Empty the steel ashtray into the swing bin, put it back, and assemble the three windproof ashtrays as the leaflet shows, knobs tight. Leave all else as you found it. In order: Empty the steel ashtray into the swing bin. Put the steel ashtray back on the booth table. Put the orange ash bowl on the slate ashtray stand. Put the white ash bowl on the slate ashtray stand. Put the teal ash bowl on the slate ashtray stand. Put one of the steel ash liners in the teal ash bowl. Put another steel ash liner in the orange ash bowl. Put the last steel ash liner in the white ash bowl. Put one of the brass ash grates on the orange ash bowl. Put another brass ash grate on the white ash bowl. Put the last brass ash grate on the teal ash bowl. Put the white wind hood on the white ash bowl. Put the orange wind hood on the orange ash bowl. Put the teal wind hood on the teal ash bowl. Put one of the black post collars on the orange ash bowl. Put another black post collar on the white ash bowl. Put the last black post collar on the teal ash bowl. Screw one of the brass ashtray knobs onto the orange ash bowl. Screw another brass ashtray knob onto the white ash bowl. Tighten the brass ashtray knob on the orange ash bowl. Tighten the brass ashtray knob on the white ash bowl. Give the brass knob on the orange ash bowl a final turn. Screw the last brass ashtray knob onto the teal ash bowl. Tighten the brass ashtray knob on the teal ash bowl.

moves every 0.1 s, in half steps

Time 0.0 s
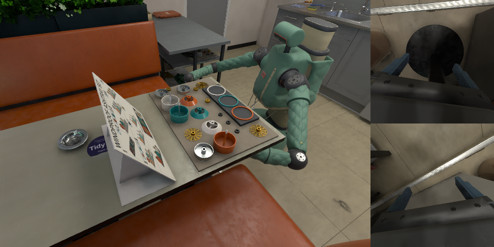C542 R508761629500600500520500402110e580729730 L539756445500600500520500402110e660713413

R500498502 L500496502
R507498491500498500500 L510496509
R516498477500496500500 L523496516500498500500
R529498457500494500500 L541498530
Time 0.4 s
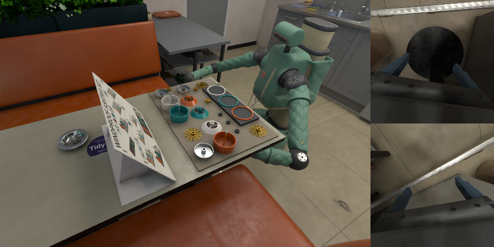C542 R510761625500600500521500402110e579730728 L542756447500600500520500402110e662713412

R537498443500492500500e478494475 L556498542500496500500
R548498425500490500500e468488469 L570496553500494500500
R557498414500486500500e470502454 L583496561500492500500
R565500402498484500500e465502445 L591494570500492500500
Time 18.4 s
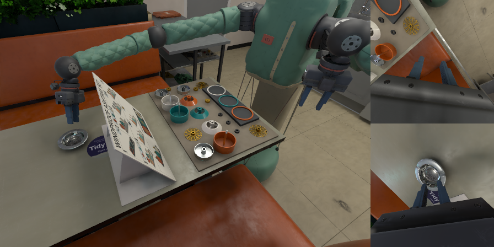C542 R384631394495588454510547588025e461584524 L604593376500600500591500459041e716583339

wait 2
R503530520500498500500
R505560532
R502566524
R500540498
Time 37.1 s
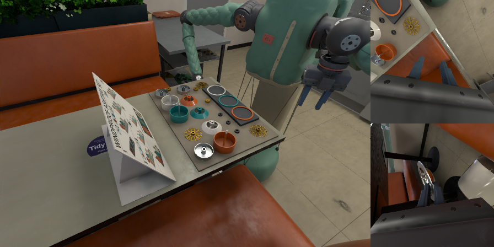C542 R489702528441547435503582557010e504593657 L604593376500600500591500459041e715584339

R412500444476516476500
R412494444476516476500
R414484447478516477500
R413472452480514479500e489522480
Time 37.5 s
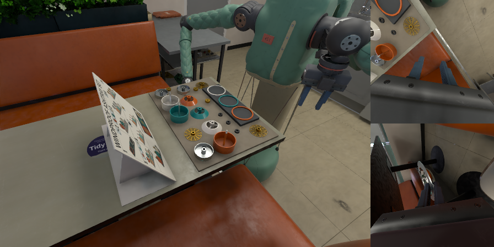C542 R470701516441546433524588540010e504601655 L604593376500600500591500459041e715584339

R410460458488508488500e480506477
R406448461495504497500
R409438466
R412428470
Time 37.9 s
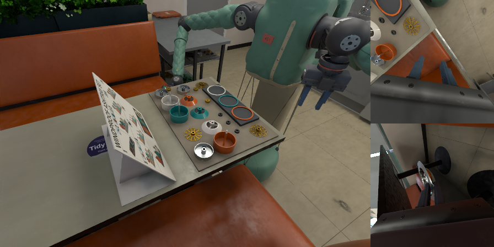C542 R451692508441546433530589534010e500600651 L604593376500600500591500459041e715584339

R418424473
R422418472500502502500
R427414474
R429412475498502500500
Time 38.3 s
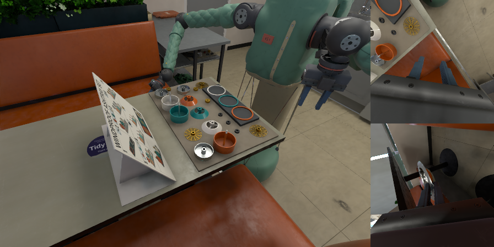C542 R434676503440546434530589534010e495594648 L604593377500600500591500459041e715584339

R431412473
R432410471
R436410466
R437410460500498502500
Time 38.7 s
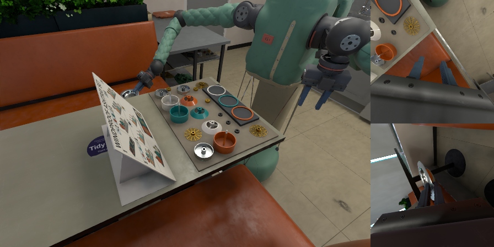C542 R419658497440545434531589533010e491590645 L604593377500600500591500459041e715584339

R439414451500494502500
R438418443500494500500
R442426433500492500500
R445434422500488500500
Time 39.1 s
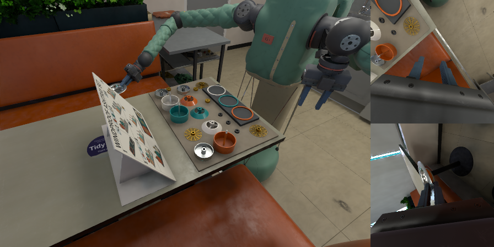C542 R405642486443546431529589535010e485591637 L604593377500600500591500459041e715584339

R449444415498486500500
R454450408498486500500
R459458401500484502500
R463462397500482502500
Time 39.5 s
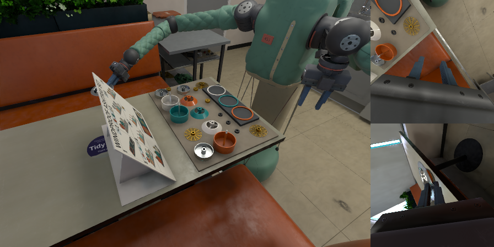C542 R395634469450545426526589537010e476595622 L604593377500600500591500459041e715584339

R469468396500482500500
R472472393500482500500
R477474388500480500500
R482476389500480502500
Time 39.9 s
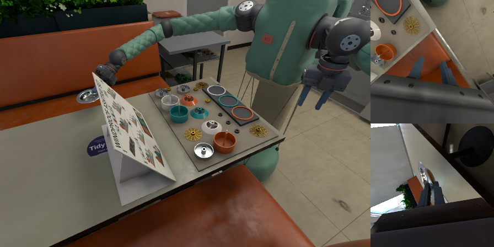C542 R387628445462546420520589541010e467596601 L604593376500600500591500459041e715583339

R485476387498478502500
R490478390500480500500
R496476387500480500500e482518367
R500476387500480500500e488514364
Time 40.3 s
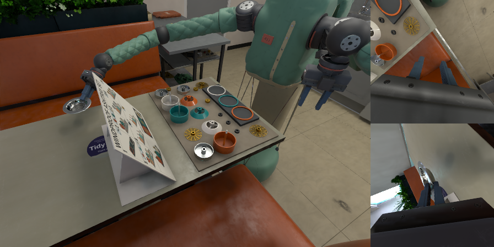C542 R384624421474546415513589544010e462599578 L604593376500600500591500459041e715583339

R501480386498478500500
R504488390498478502500
R507512406500482502500
R508534424502486500500
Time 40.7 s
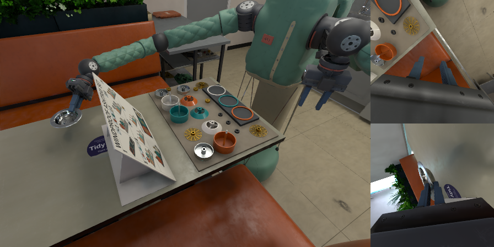C542 R383623398488545412506589545010e461603552 L604593376500600500591500459041e716583339

R503554457514492498500
R503560481524498498500e505486430
R500536500520502501500
R501510504
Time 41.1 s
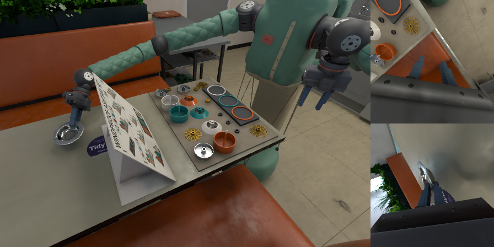C542 R384634391491556417506583555010e461602542 L604593376500600500591500459041e716583339

R499500506502500500500
R499496504
hold
hold
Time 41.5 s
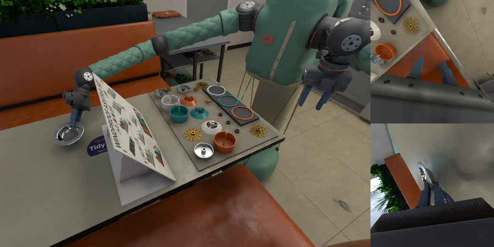C542 R384634391492557418506582556010e461601541 L604593376500600500591500459041e716583339

hold
R503494504
hold
hold
hold
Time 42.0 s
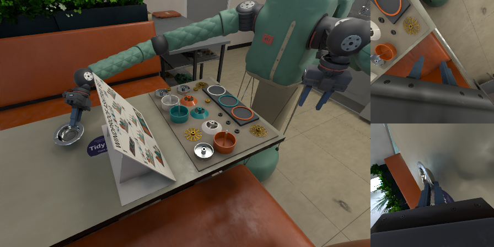C542 R384634391492557418506582556010e461601541 L604593376500600500591500459041e716583339

R502516500514500498500
R502534498526500498500
R502534498526500498500
R501526504522500498500
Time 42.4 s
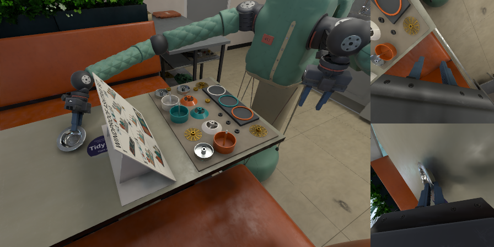C542 R384640391493568427507573568010e461598536 L604593376500600500591500459041e716583339

R502514510524500498500
R502514514532500499510
R503520518540500497506
R501524518542500495511
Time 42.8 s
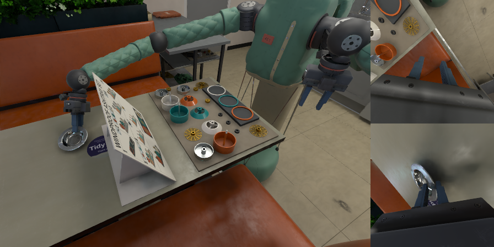C542 R384642393494579440508561579020e461593529 L605593376500600500591500459041e716583339

R501512516532500497500
R503508516520500499500
R502504514510500500500
R503498508
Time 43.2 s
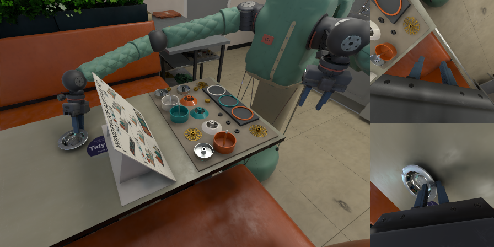C542 R384645395495588453509547588022e462589524 L604593376500600500591500459041e716583339

hold
hold
hold
hold
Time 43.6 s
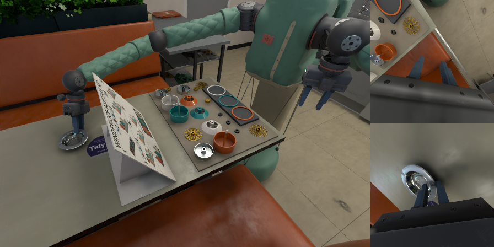C542 R384645395495588453509547588022e462589524 L604593376500600500591500459041e716583339

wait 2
R501494504
R501490506500500500508
R502480512
R503468518500500500512e499486496
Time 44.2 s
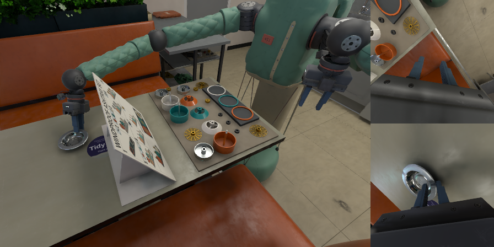C542 R384644396495588453509547588028e461588525 L604593376500600500591500459041e716583339

R504446524e495476505
R501428530500502500500
R502440538502512500500
R502464548504524499500
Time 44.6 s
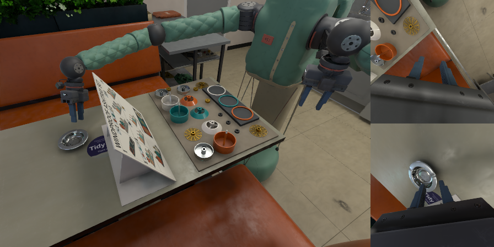C542 R385632401493589454512546588034e459582533 L604593376500600500591500459041e716583339

R505474554506534499500
R506474560506538497500
R513474557506538497500
R517476556506540497500e493478534
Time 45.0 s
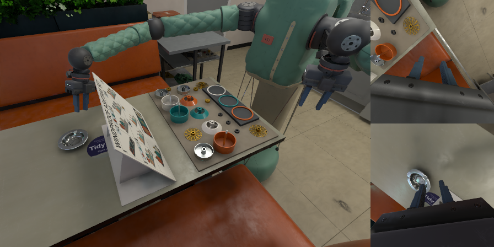C542 R386628412484590461535543583034e457579546 L604593376500600500591500459041e716583339

R525474551508540497500
R529474550505540495500
R534478547505538495500
R536478545505540495500
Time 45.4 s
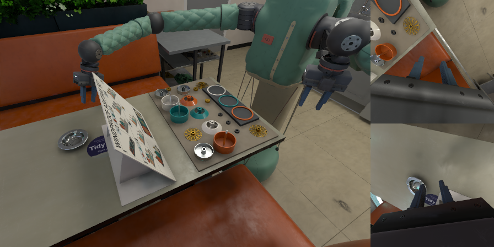C542 R392623422476592470558538572034e456574556 L604593376500600500591500459041e716583339

R541478540507540495500
R545480539505540495500
R549480537505538493500e499486506
R551480536505538493506
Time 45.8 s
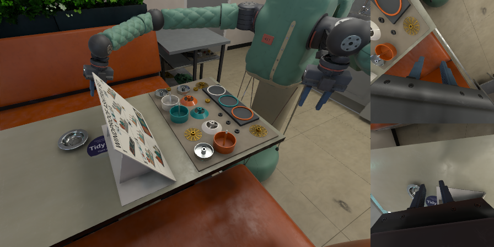C542 R401619430472594481578533553034e456571561 L604593376500600500591500459041e716583339

R554480534503540493500
R558484533503540493500
R558482531503540493500
R561480528503540493500
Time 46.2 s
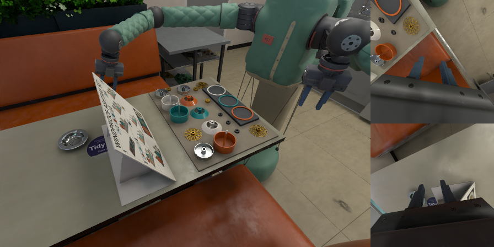C542 R413616436472596491591529530040e456569565 L604593376500600500591500459041e716583339

R565482528503540491500
R567482527503538491500e500494498
R569482527501540492500
R569482527501540492500
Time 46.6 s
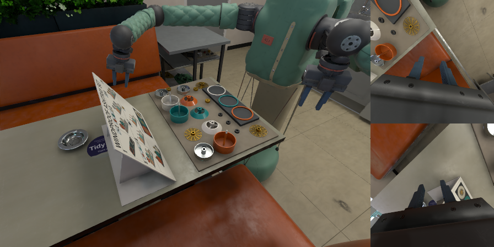C542 R426613441476597499597524503040e456567567 L604593376500600500591500459041e715584339

R571484527501540492500
R573484526501540492500
R573484524499540492500
R573486524499540492500e500502500
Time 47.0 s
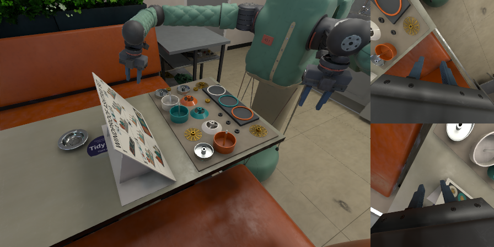C542 R441610445481598505595519475040e456568569 L604593376500600500591500459041e715584339

R573486524499540492500
R575482526497540494500
R573484526497538494500
R571482527497538492500
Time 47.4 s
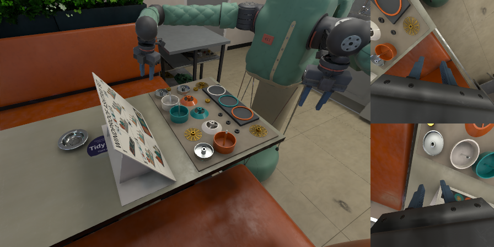C542 R457607450487599507585515449040e456568571 L604593376500600500591500459041e716583339

R571484527497540492500e501502504
R572484529495540493500e499498508 Le491508497
R570482529495540495500
R568482531495540495500
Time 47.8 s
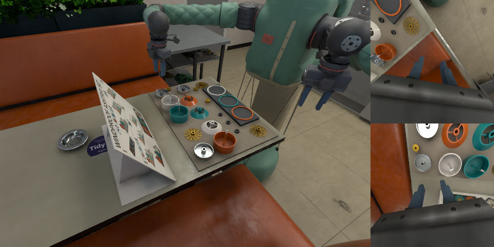C542 R472604455493600507567509426040e457567575 L604593376500600500591500459041e716584339

R566480532495540495500
R567482536495540495500
R565482536493540495500
R559480537493538495500e504496522
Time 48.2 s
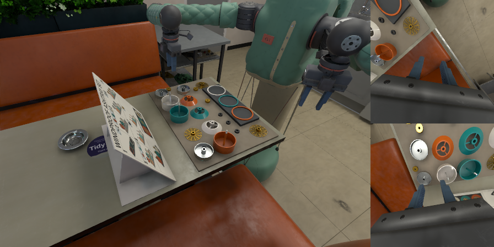C542 R485600461498600504544504410040e458567580 L604593376500600500591500459041e715584339

R550482534495534497500e502492524
R539486530496528499500
R530488523498520498500
R522492521498516498500
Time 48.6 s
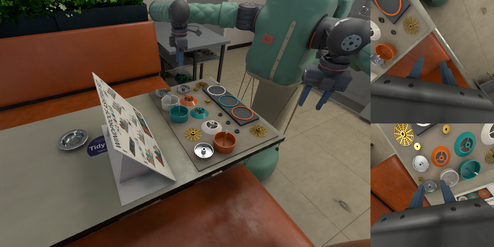C542 R494598467499600501524501403040e458566585 L604593376500600500591500459041e715584339

R512494512
R505496505
R502496502500500498500
hold
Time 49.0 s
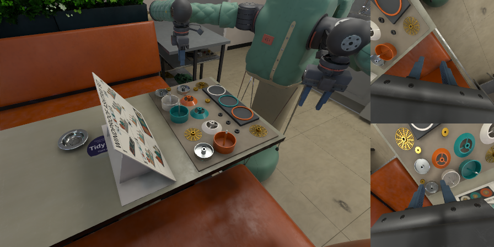C542 R496597468500600500520500402040e459565586 L604593376500600500591500459041e715584339

hold
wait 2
R501500504
hold
hold
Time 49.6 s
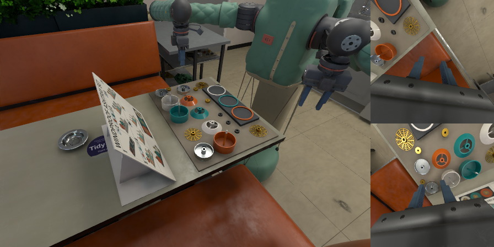C542 R496597468501600500520500402040e459566586 L604593376500600500591500459041e715584339

hold
B497502499
B489509495
B478519490
B468528485
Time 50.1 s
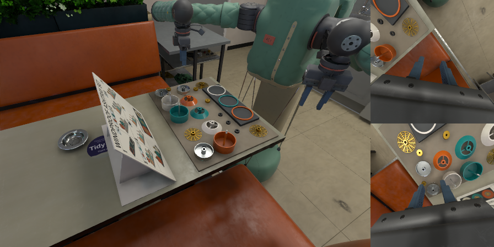C542 R499598470501600500519500402040e465565589 L606593377501600500591499458041e718584338

B460535481
B456538479
B454540479
B456538480
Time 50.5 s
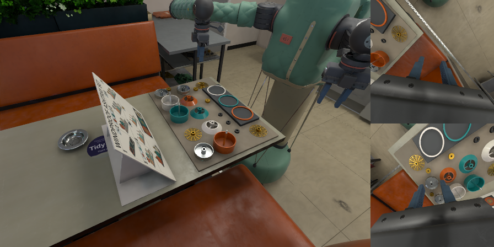C542 R522597479500600500514500401040e493565599 L623593380500600500588500453041e731584334

B462532483
B472523487
R494502503 B483514492
hold
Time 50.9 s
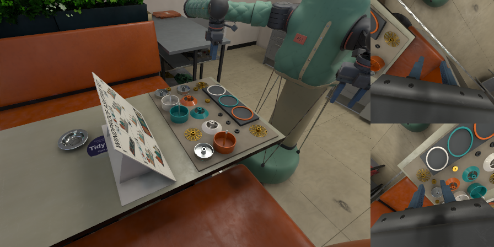C542 R535597483500600500510500400040e511566605 L633593380500600500586500450041e738584331

hold
hold
hold
hold
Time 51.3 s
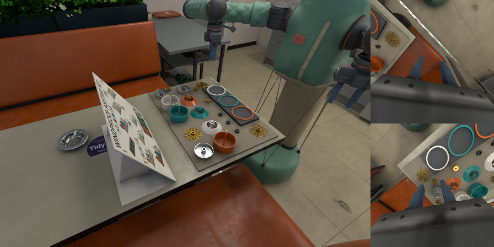C542 R534598483501600500509500400040e512566605 L632593380500600500586500450041e739584331

hold
hold
hold
hold
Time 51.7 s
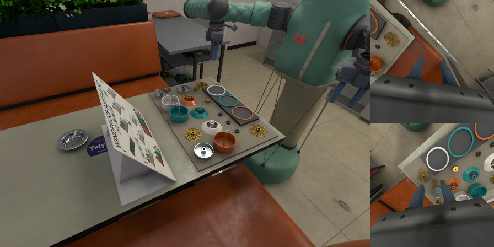C542 R536597483500600500510500400040e512566605 L633593380500600500586500450041e739584331

hold
R489502494 L484502503e481500493
R475508482 L466508502500502500500e462492490
R458518468 L443514499500504500500e443486487
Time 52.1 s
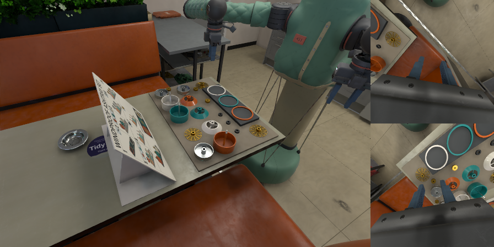C542 R533598482501600500509500400040e511566604 L630594381500600500586500449041e736583331

R445524460 L429518498500504500500e435484484
R429530451 L410526497500504500500e420478483
R422532444500500500484 L398528497498506500483e404482485
R419532438 L392528498498508502500e393500491
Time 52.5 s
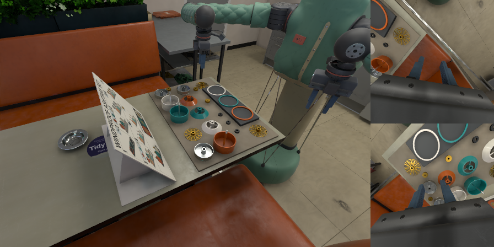C542 R519605472501600501509500400040e509569596 L612600380501600500584499446037e721578328

R419536436498500502500 L390530498500508502500
R419536438 L392532498500506502500e394512499
R417532439 L392530498498506502500e401492500
R419532438 L392528498498506502500
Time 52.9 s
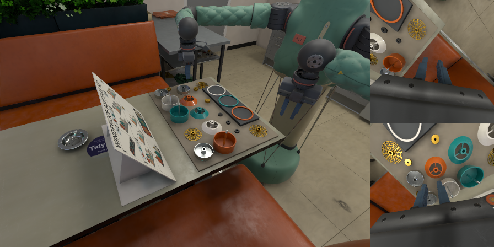C542 R501613459501600500510500400024e507572584 L589607379501600500582500442024e701579328

R419534440e492514428 L392530498500506502500
R428530447 L390532496500506502500e391526518
R442522455 L390532496500506502500e392520522
R456514467 L390530496498506502500e395516525
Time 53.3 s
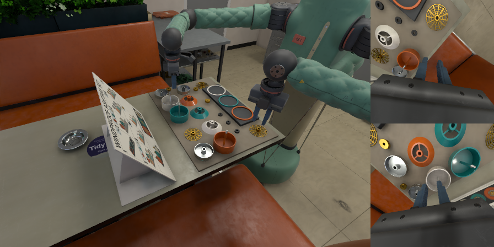C542 R486619448501600500509500400024e505573573 L566613378501600501579500439024e680581331

R468512477 L396532497498506500500e401518526
R484504486 L408524497498506502500
L427520498500504502500
L443514497500504502500
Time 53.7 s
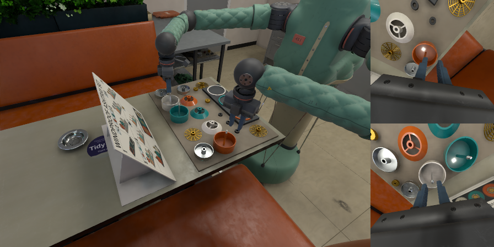C542 R481622444501600500510500400024e505574569 L546620378501600500577500436024e664583336

L457510499
L478504500
L494500499
L502498500
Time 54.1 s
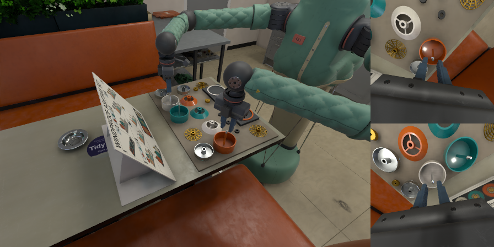C542 R481621444500600500510500400024e505574569 L540622378500600500576500435024e659584338

hold
hold
hold
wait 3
R504496499 L504496497
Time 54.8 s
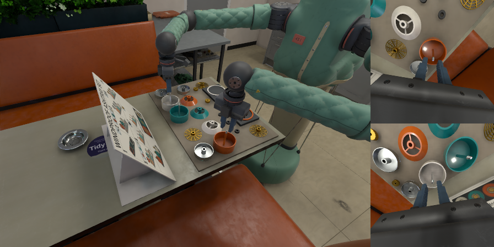C542 R481621444500600500509500400024e505574569 L540622378500600500576500435024e659584338

hold
L504496499
hold
hold
L504534499
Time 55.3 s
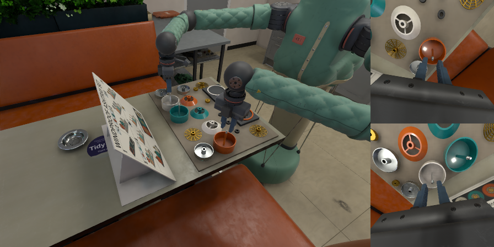C542 R481621444500600500509500400024e505574569 L540622378500600500576500435024e659584338

L506568501
R502496500 L506570501e499534506
L504544499
L504520499
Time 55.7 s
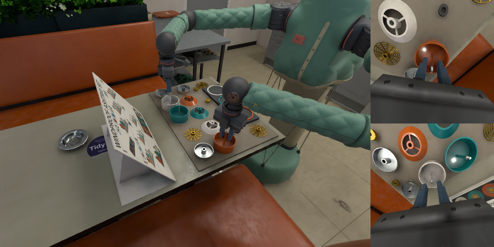C542 R481621444500600500510500400024e505574569 L541635377500600500576500435024e661589338

L504510501
hold
hold
L502496500500500500476
